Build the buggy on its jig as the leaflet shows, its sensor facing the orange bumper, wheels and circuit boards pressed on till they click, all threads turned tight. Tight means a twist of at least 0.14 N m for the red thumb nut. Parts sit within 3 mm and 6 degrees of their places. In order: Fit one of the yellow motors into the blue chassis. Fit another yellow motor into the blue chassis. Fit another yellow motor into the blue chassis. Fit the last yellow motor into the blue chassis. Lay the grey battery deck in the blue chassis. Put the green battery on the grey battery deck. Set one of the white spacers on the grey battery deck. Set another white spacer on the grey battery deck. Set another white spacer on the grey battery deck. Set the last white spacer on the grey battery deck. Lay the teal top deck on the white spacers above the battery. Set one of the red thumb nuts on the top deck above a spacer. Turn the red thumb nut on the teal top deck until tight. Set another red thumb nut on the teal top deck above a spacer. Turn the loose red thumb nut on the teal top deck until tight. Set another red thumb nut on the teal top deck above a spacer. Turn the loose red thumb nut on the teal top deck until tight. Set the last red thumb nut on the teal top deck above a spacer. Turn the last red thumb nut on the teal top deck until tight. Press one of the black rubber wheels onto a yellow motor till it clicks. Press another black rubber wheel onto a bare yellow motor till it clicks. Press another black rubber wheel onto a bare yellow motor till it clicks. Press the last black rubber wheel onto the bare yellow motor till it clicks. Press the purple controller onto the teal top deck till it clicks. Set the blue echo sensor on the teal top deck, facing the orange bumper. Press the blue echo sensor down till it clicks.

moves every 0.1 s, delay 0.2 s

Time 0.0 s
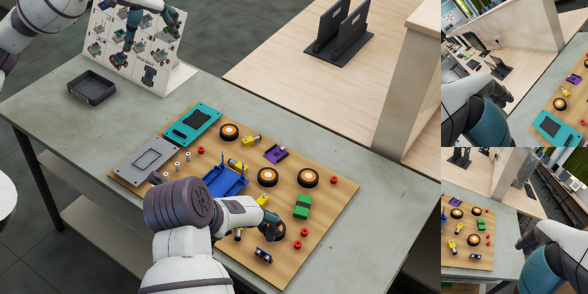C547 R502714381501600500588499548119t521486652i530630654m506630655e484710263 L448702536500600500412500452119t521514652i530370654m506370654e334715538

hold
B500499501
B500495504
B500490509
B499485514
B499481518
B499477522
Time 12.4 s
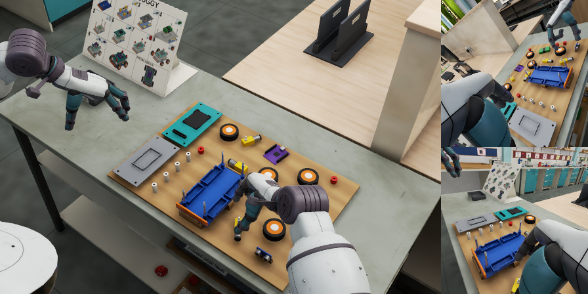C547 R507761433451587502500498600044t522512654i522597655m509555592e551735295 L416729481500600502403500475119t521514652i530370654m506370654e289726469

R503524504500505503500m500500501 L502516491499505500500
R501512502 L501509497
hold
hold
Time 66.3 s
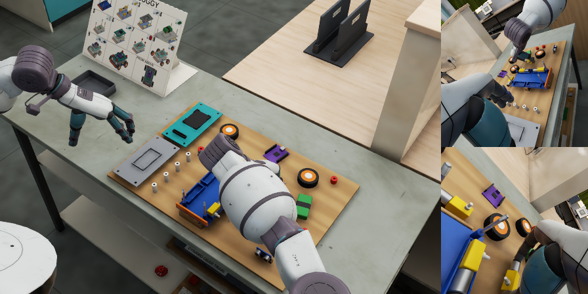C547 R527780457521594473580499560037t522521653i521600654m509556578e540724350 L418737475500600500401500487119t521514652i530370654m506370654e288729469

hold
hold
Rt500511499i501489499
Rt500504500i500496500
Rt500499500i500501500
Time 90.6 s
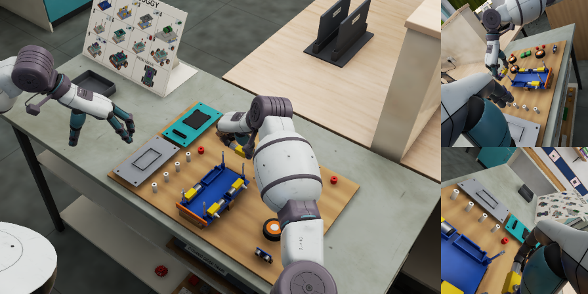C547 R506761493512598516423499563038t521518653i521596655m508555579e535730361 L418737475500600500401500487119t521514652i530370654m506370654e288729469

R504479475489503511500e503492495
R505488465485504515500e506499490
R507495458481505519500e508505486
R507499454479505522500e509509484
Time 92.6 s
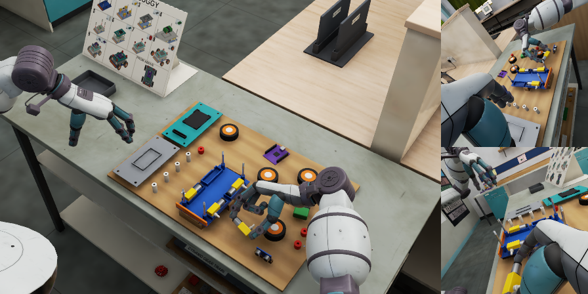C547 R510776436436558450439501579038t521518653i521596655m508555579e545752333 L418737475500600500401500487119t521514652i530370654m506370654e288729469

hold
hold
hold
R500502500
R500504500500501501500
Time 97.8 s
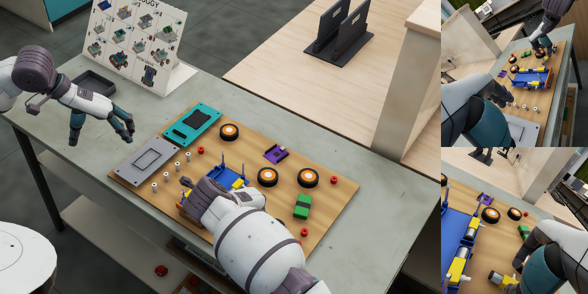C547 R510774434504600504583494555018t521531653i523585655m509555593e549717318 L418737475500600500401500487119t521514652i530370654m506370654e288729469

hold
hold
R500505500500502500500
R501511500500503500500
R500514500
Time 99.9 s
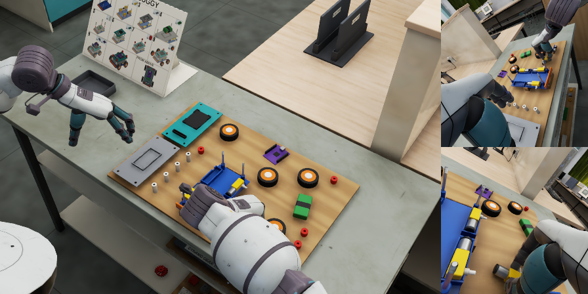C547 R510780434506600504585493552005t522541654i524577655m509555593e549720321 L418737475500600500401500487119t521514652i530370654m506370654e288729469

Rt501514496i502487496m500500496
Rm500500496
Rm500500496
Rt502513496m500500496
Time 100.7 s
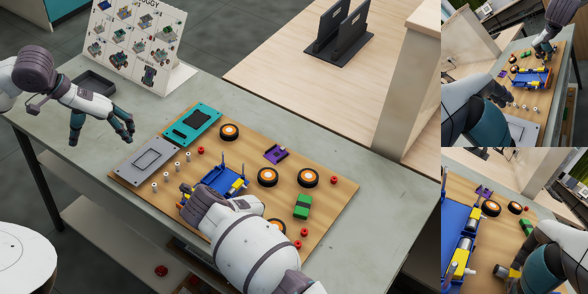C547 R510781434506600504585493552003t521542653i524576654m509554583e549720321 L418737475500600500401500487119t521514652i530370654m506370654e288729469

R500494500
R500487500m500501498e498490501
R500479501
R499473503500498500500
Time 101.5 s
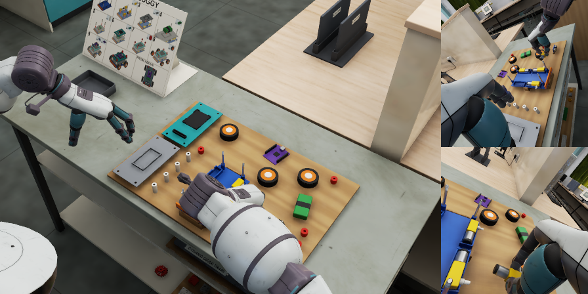C547 R510769435506600504582493557003t521542653i524576654m509555579e548714321 L418737475500600500401500487119t521514652i530370654m506370654e288729469

R489496525500471500500
R488498527500469501500
R488498528500469501500e501506502
R489498527500469501500e500503504
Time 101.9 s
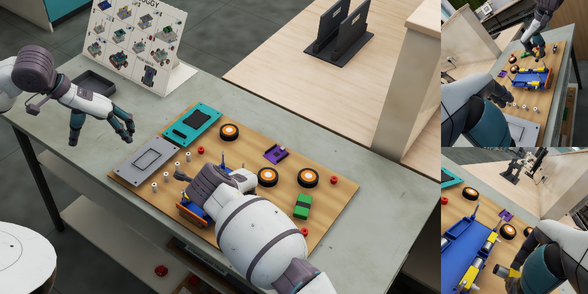C547 R505766445505600504556494583003t521542653i524576654m509555579e548715321 L418737475500600500401500487119t521514652i530370654m506370654e288729469

R489497527501469501500e499504508
R488497528501469501500e498507514
R488498528500469501500e497508519
R488499528500469501500e496510522
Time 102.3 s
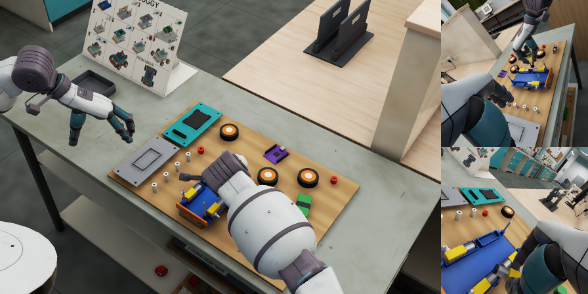C547 R501765455503600504520496598003t521542653i524576654m509555579e548716324 L418737475500600501401500487119t521514652i530370654m506370654e288729469

R488499528500469501500e494513528
R488498528500469501500e492515532
R488499528500469501500e489515537
R488499527500471501500
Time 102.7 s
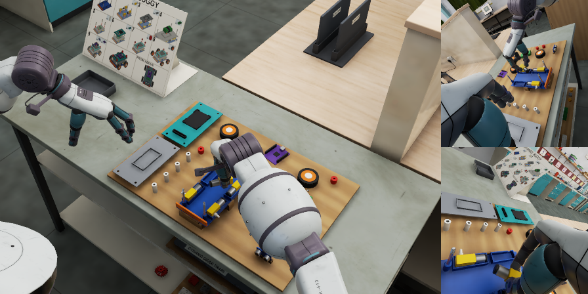C547 R496764466501600503475497597003t521542653i524576654m509555579e546719334 L418737475500600501401500487119t521514652i530370654m506370654e288729469

R489499524499474501500
R492503518499480501500
R495510512500486500500
R498516506500493500500
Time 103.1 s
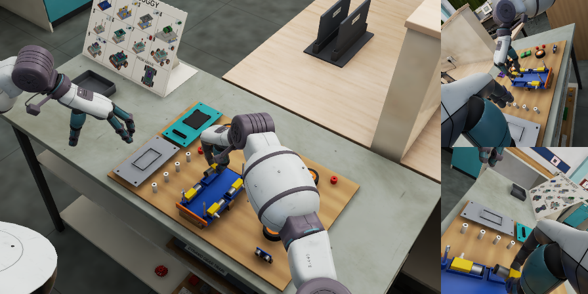C547 R490764477499600502438497578003t521542653i524576654m509555579e541725350 L418737475500600501401500487119t521514652i530370654m506370654e288729469

R499517502500497500500
R500514500e500504500
hold
hold
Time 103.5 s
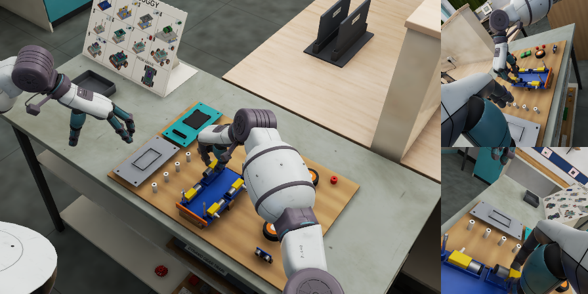C547 R489770480498600501427497569003t521542653i524576654m509555579e538731356 L418737475500600501401500487119t521514652i530370654m506370654e288729469

hold
hold
R500501500
R500503500501500502500
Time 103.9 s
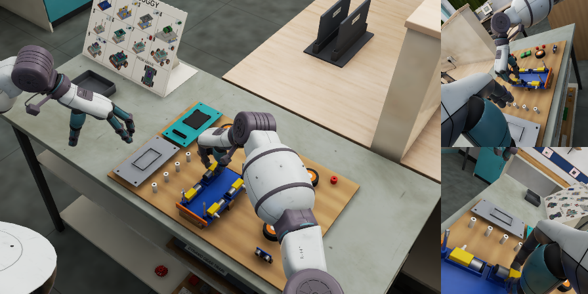C547 R489771481498600502427497569003t521542653i524576654m509555579e538731356 L418737475500600500401500487119t521514652i530370654m506370654e288729469

R500505500
R501506500
R500505500
R500505500
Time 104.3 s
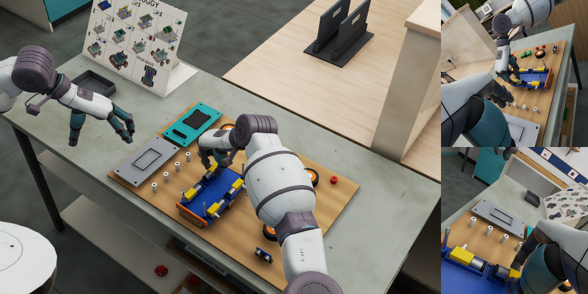C547 R489772481496600502427496569003t521542653i524576654m509555579e538732355 L418737475500600500401500487119t521514652i530370654m506370654e288729469

R500505500
R500505500
R500503499
R500502500
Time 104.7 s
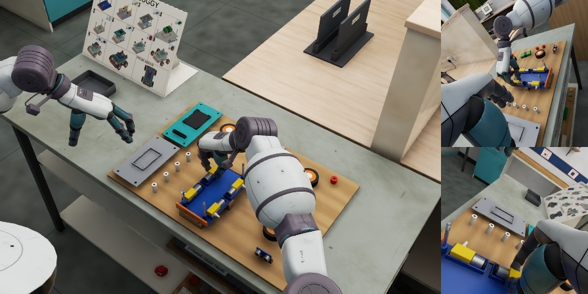C547 R489774481496600502427496569003t521542653i524576654m509555579e538733355 L418737475500600500401500487119t521514652i530370654m506370654e288729469

R500500500
hold
hold
hold
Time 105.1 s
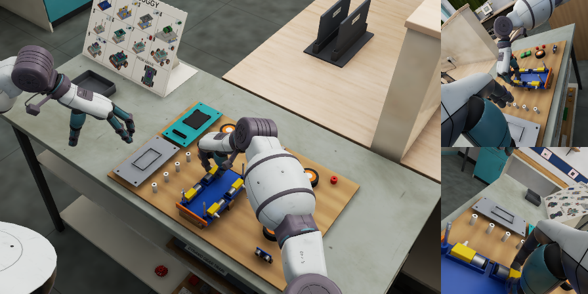C547 R489774480496600502427496569003t521542653i524576654m509555579e538734355 L418737475500600500401500487119t521514652i530370654m506370654e288729469

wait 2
Rt501507498i501493498
Rt500501500i500499500
Rt500499500i500501500
hold
Rt500499500i500501500
Rt500499500i500501500
Rt500496500i499504500
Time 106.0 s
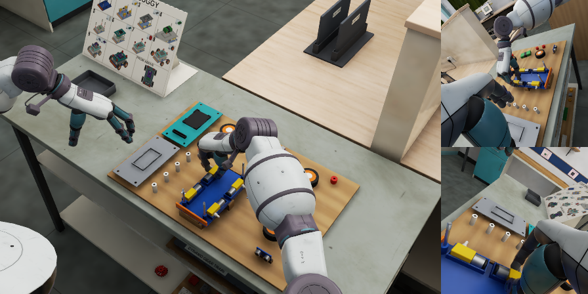C547 R489774480496600502427496569006t521540653i524577655m509555579e538734355 L418737475500600500401500487119t521514652i530370654m506370654e288729469

Rt500496500
hold
Rt501498500m500499506
Rt501498500m500498509
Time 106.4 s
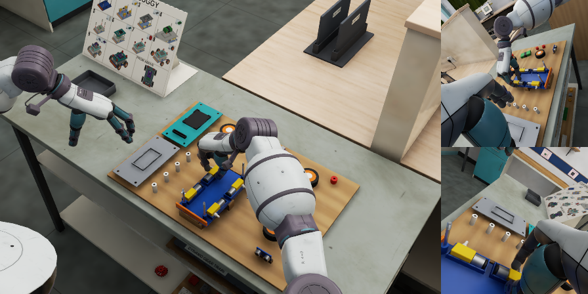C547 R489774480496600502427496569011t521537653i523581655m509555579e538734355 L418737475500600500401500487119t521514652i530370654m506370654e288729469

Rm500499510
hold
Rm500502504
Rm500500503
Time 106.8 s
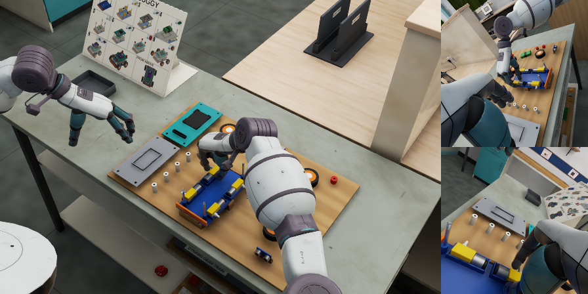C547 R489774480496600502427496569013t521535653i523582655m509553588e538734355 L418737475500600500401500487119t521514652i530370654m506370654e288729469

Rm500500503
Li501500500
Li502500500m502500500
Li503500500m503500500
hold
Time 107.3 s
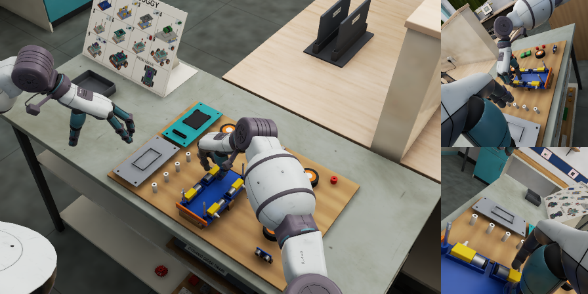C547 R489774480496600502427496569013t521534653i523582655m509554593e538734355 L418737475500600500401500487119t521514652i530371654m506370654e288729469

hold
Li501500500
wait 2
R500493500 L501502501500497500500
R500486499 L502504503500493500500
R501480496500501500500 L504507505500487500500
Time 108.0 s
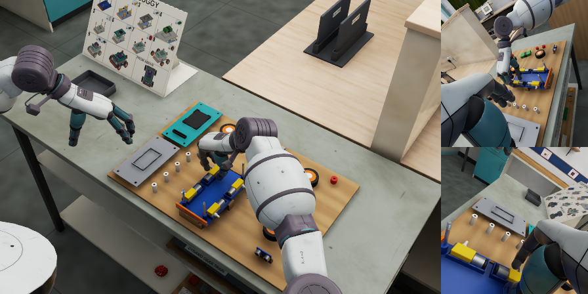C547 R489774480496600502427496569013t521534653i523582655m509554593e538734355 L418737475500600500401500487119t521514652i534371654m509370654e288729469

R504479490500503500500 L506511507500481500500t500499501i500502501m500502500
R508480478500505500500e511488476 L509514508501475500500t500497501i500503501m500501500
R511483467500507500500e516487463 L510516509501471500500t500490503i500507502m500505501
R515482457499510500500e518487453 L510516510501470500500t500498500i500501500m500501500
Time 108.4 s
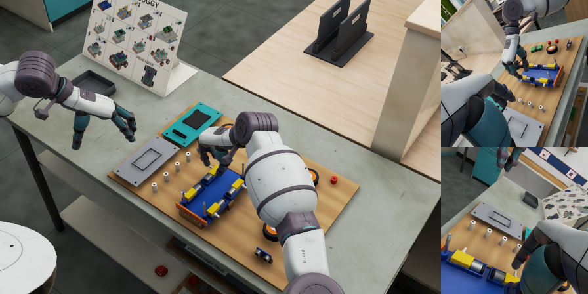C547 R490767479496600503429496570013t521534653i523582655m509554593e539731353 L419740477500600500405500470119t521514652i534371654m509370654e289729469

R517481450499512500500e518487446 L510517510501470500500t500501500m500501500
R518477447499512500500e516486441 L510517511501470500500i500497499
R517479446499512500500e512487443 L511518510501470500500
R518478447499512500500e509488443 L511517511501469500500
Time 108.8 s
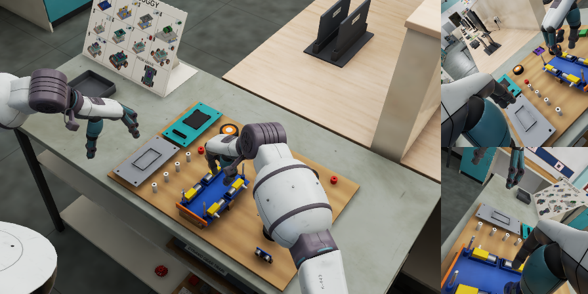C547 R496758459498600503441496581013t522534653i523582655m509554593e548724328 L424748482500600500429500429116t521510653i534374655m509373655e297729473

R518479446498512500500e506490444 L510518511501469500500
R518479446498512500500e503491444 L510518511501470501500
R518477447498512500500e500491445 L511517511501470501500
R518478447498513500500e498494445 L511518510501470501500e540494511
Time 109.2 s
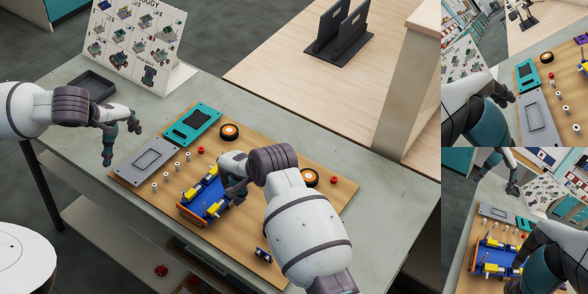C547 R503751439498600503454497589013t522534653i523582655m509554593e551720310 L427754486501600499462500408118t521511653i534373654m509373655e306730477

R518478447499512500500e495496445 L511518510501470501500e537483509
R517480447499512500500e493498447 L511517511501469501500e537473507
R517479450498511500500 L511516511501469501500e536468505
R514483458498510500500 L510517510501470501500e536468503
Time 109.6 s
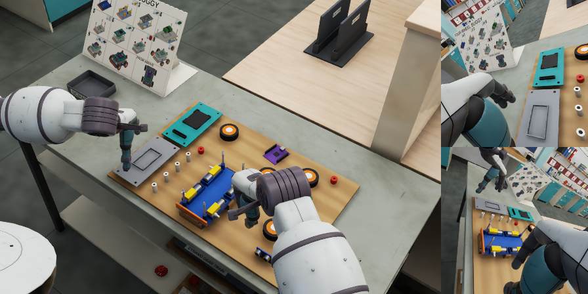C547 R510742417499600502471498596013t522534653i523582655m509554593e550718285 L432762490501600500504500400118t522511653i534373654m509373655e320728482

R511488469498507500500 L510517511501470501500e539469501
R507496481499504500500 L510517512500470501500e539468499
R504505491499502500500e497502492 L510517511500471501500e537468497
R501506497 L508514509500475501500e532475496
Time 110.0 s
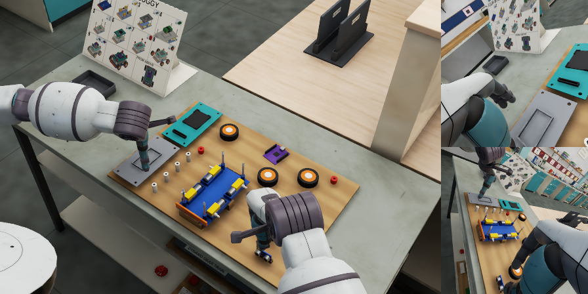C547 R517734398500600501486499599013t522534653i523582655m509554593e546718266 L436769495500600501552500415118t522511653i534373654m509373655e339712483

Re499499499 L507511507501481501500e526482497
R500500500 L504511505501488500500e516491498
L502512503500493500500e509496499
L501508501e506497499
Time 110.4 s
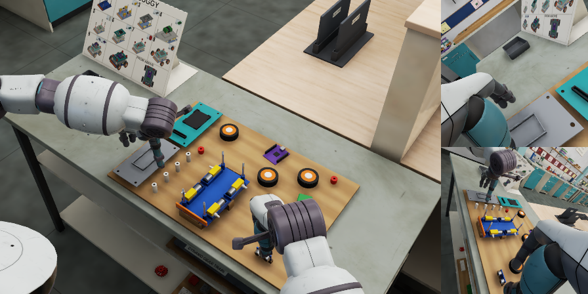C547 R517736396499600500487500599013t522534653i523582655m509554593e545719265 L439775499499600500576501435118t522511653i534373654m509373655e348705482

hold
hold
hold
hold
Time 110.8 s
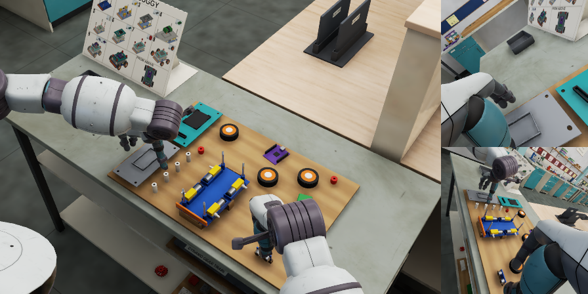C547 R517736396499600500487500599013t522534653i523582655m509554593e545719265 L440779499499600500580501440118t522511653i534373654m509373655e351704481

hold
L499505500e500497499
L498510499e500496499
L498513498e502496499
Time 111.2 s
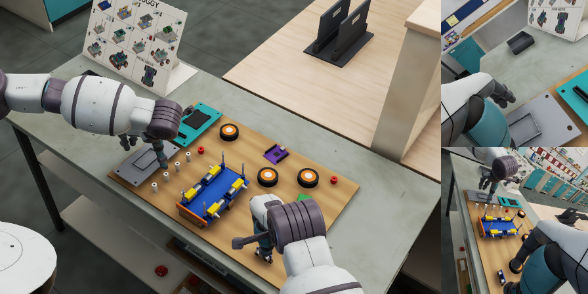C547 R517736396500600500487500599013t522534653i523582655m509554593e545719265 L440778499499600500579501439118t522511653i534373654m509373655e351703481

L500510499e503496499
L499508500e504497499
Le502497499
hold
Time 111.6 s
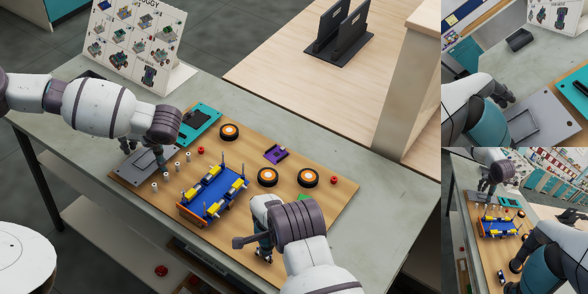C547 R517736396500600500487500599013t522534653i523582655m509554593e545718265 L439783499499600500579501439118t522511653i534373654m509373655e352702481

Lt500496501i500503500m500501500
Lt500493501i500506501m500504500
Li500506500
Lt500496500i500505500m500505500
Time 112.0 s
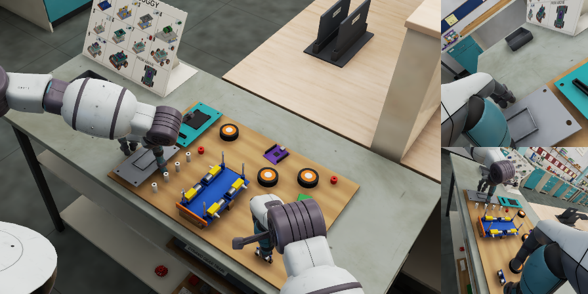C547 R517736396500600500487500599013t522534653i523582655m509554593e545719265 L439783499499600500579501439115t522509653i533375655m509373655e352701481

L500500500t500497500i500503500m500505500
Lt500496500i500504500m500505500
Lt500496500i500504500m500505500
Lt500496500i500504500m501500500
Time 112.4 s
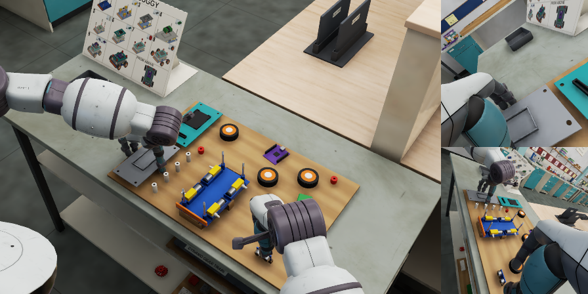C547 R517736396500600500487500599013t522534653i523582655m509554593e545719265 L439783499499600500579501439104t522504653i533381655m509379655e352701481

Lt499500500i500499500
Lt500494501i500502500m500503500
Lt500487502i500506501m500507500
Lt501481501i500509501m500510500
hold
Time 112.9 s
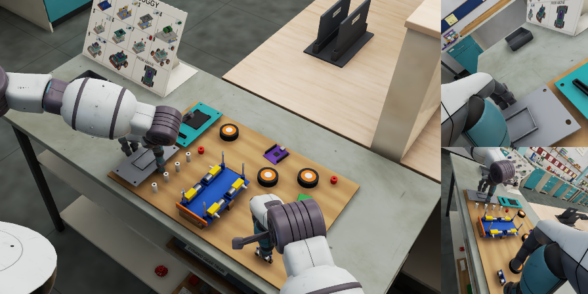C547 R517736396500600500487500599013t522534653i523582655m509554593e545719265 L439783499499600500579501439100t521502653i533384655m509379655e352701481

Lt501484501i499509501
Li499511501
Lt501486501
hold
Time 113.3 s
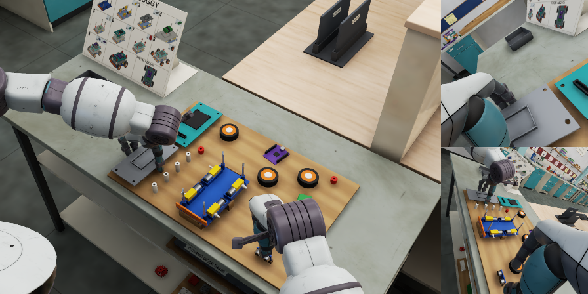C547 R517736396500600500487500599013t522534653i523582655m509554593e545719265 L439783499500600500580500439096t521498654i534383655m509380655e351701481

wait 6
L501497499
L501492499
L502483499t502487501i498511501
L501476499
L501471499500502501500
